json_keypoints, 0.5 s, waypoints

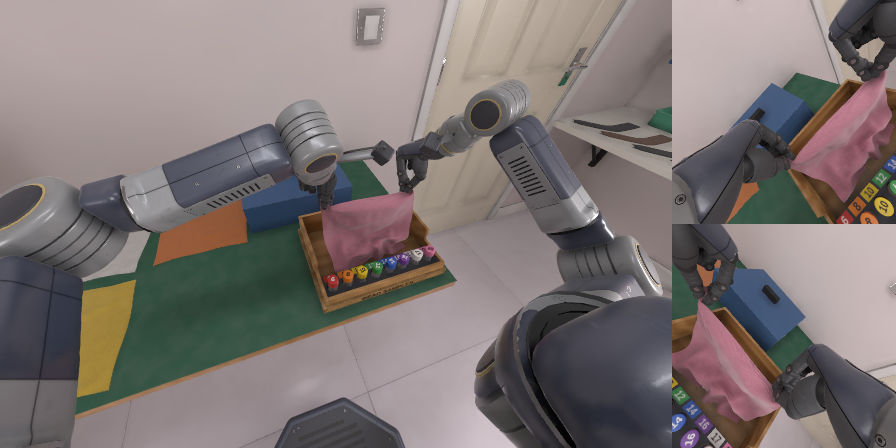R 496 -325 201, -1 0 -100, 95 30 -1, 0, tips 18 39 123, 23 46 124, 6 42 123, -10 43 56, -22 42 51. L 490 -126 202, -1 0 -100, -97 25 1, 0, tips 13 -49 124, 24 -57 126, 6 -58 124, -10 -43 56, -22 -42 51. Base. Camera 110 -27 553, 66 -21 -72, -31 -95 0
{"right": {"points": [497.5, -324.8, 321.0, 486.8, -328.1, 201.1, 505.9, -322.2, 200.9], "thumb": [17.7, 38.9, 122.6], "index": [23.4, 46.4, 124.4], "middle": [5.6, 42.2, 122.8], "ring": [-10.1, 43.2, 55.9], "little": [-21.9, 41.5, 50.8]}, "left": {"points": [491.0, -125.7, 322.1, 480.4, -123.4, 202.1, 499.8, -128.5, 202.0], "thumb": [12.9, -49.5, 123.6], "index": [24.2, -57.0, 126.1], "middle": [5.7, -58.3, 123.8], "ring": [-10.1, -43.0, 55.8], "little": [-22.1, -42.1, 50.7]}, "base": [0.0, 0.0, 0.000]}

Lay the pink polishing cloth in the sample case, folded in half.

{"right": {"points": [569.4, -324.7, 229.5, 559.6, -328.3, 109.6, 578.7, -322.3, 109.5], "thumb": [18.0, 60.2, 113.6], "index": [19.1, 33.2, 118.0], "middle": [4.3, 34.4, 117.8], "ring": [-10.3, 43.4, 55.8], "little": [-21.6, 41.5, 50.7]}, "left": {"points": [563.2, -129.6, 228.1, 553.7, -127.7, 108.1, 573.1, -132.8, 108.2], "thumb": [18.3, -76.0, 110.6], "index": [20.6, -40.2, 118.9], "middle": [5.7, -47.5, 118.8], "ring": [-10.3, -43.3, 55.8], "little": [-21.6, -41.8, 50.9]}}
